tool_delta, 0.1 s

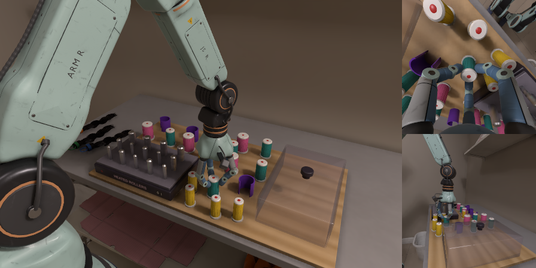R 35 509 611, 0 100 0, -95 0 30, 27, tips 0 -22 146, 18 10 146, -19 10 146. Base. Camera 578, 0 51 86, 100 0 0

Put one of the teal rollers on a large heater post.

R500500498500500500485t500508497i490495495m510494495 B500500500
